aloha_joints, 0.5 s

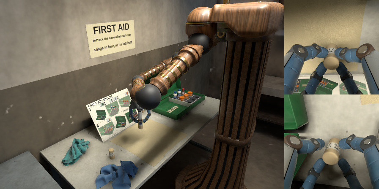R joints 12 61 -98 68 60 -82 28, 688 -10 862, 0 -19 -98, 82 55 -11, 48, tips 0 -33 179, 34 0 179, 0 34 179, -34 0 179. L joints 88 72 -118 132 57 -83 -1, 423 365 989, 0 0 -100, -61 79 0, 28, tips 0 23 178, 24 0 178, 0 -24 178, -24 0 178. Torso joints 529. Base. Camera -291 1266 1678, 56 -73 -40, -81 -59 -5
[1.528, 1.251, -2.063, 2.300, 1.000, -1.441, -0.022, 0.14, 0.000, 0.023, 0.178, 0.024, 0.000, 0.178, 0.000, -0.024, 0.178, -0.024, 0.000, 0.178, 0.215, 1.058, -1.711, 1.185, 1.039, -1.434, 0.494, 0.25, 0.000, -0.033, 0.179, 0.034, 0.000, 0.179, 0.000, 0.034, 0.179, -0.034, 0.000, 0.179, 0.529, 0.000, 0.000, 0.000]

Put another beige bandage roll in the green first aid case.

[1.528, 1.251, -2.063, 2.300, 1.000, -1.441, -0.022, 0.07, 0.000, 0.015, 0.174, 0.012, -0.001, 0.172, -0.001, -0.010, 0.171, -0.011, -0.002, 0.171, 0.217, 1.058, -1.711, 1.186, 1.038, -1.434, 0.495, 0.15, 0.000, -0.025, 0.179, 0.023, 0.000, 0.179, 0.000, 0.023, 0.179, -0.023, 0.000, 0.179, 0.529, 0.000, 0.000, 0.000]
